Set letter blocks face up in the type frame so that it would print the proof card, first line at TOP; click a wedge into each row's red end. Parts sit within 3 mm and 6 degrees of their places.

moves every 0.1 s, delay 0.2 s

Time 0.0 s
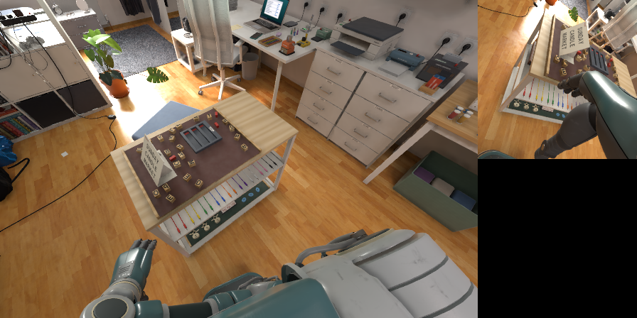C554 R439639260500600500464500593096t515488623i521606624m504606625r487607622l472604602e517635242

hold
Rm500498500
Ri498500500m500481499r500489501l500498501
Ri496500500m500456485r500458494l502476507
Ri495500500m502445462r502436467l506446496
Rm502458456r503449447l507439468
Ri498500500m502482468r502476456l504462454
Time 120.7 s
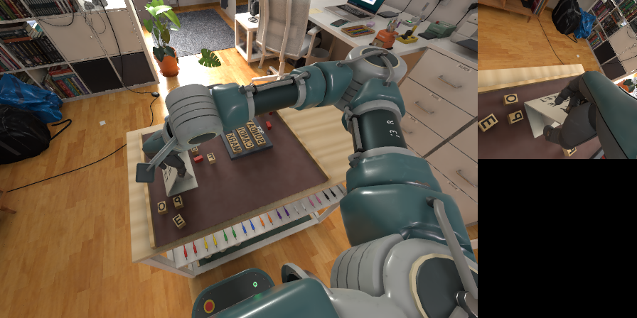C554 R457598305502600500413502550023t515520624i515574625m506544574r490540566l479539560e548551331

R507551472500520500500e465539497
R513542487500515500500e486529496
R512527496500509500500e501518498
R507512500500504500500
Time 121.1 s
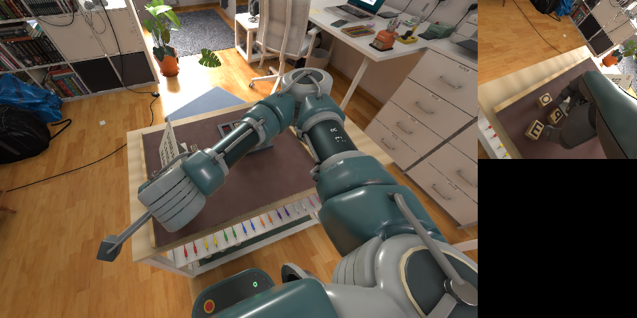C554 R456614291501600499429501570023t515520624i515574625m506544574r490540566l479539560e533562331

hold
hold
R499500499
R499501499
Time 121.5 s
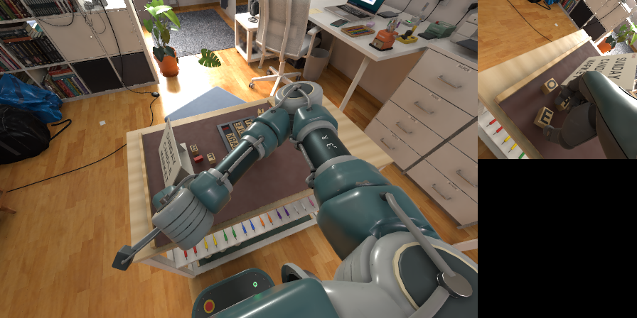C554 R459621290500600499435501576023t515520624i515574625m506544574r490540566l479539560e533567330

R499508500500501500500
R499516500500502500500
R500518499
R500515499t500502500i500498500
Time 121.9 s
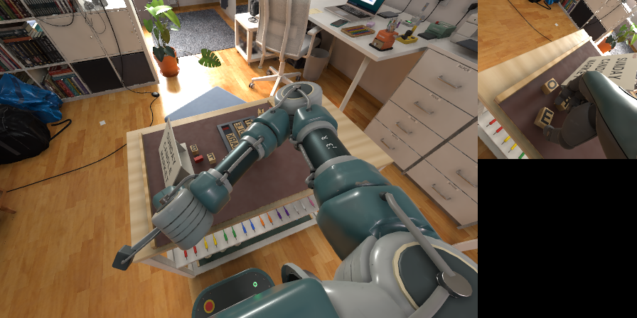C554 R459623290501600499435501576023t515520624i515574625m506544574r490540566l479539560e533568330

R499509499t500504500i500496500
R499504499t500504500i500496500
R499501499t500504500i500496500
Rt500504500i500496500
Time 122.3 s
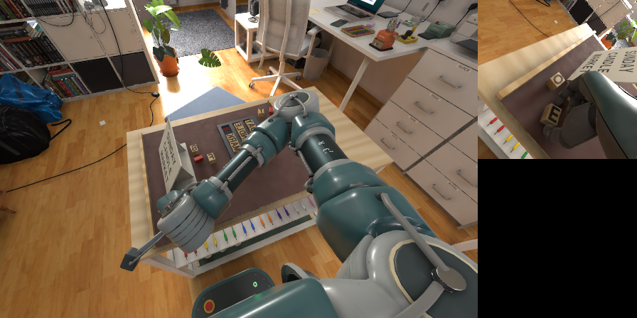C554 R459629290501600499436501577021t515522624i515572625m506544574r490540566l479539560e533572329

R500496499i500496500
R500491499t500501500i500498500
R500484499t500504499i500495499l500500499
R499479498t501510498i501490498m500500497r500500497l500500497e497484503
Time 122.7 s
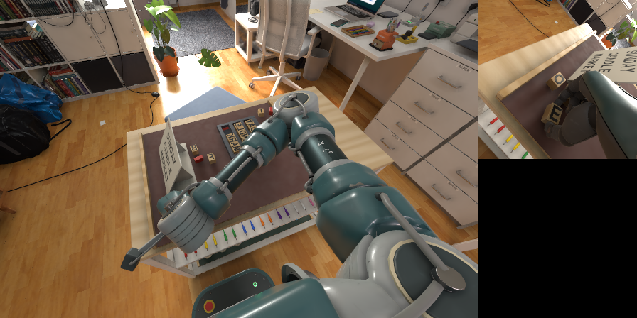C554 R459628290501600499436501577015t515526624i515569626m506544574r490540566l479539560e533571329

R494477497501497500500t501513496i502486496
R488474498501494500500m500500497r500500497
R486462506500489499500t501514496i502486496m500500497r500500497l501501498
R487449517500485499500m500500497l501501498
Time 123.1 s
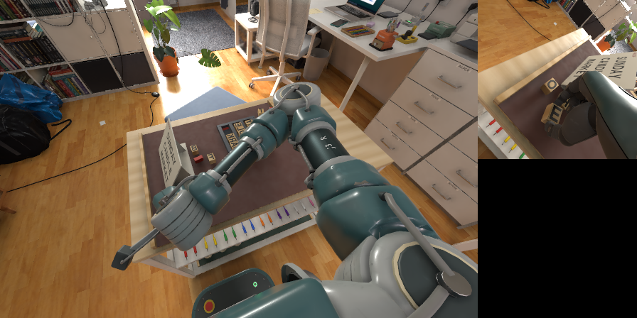C554 R458621290500600500435500576013t515527624i515567625m506544572r490540563l479539557e532567330

R496446531500483500500m500500497r500500497l501501498
R506452542499482501500m500500497r500500497l500500498
R515460550499482501500
R519467554500482500500m500500497r500501497l500500498e562485488
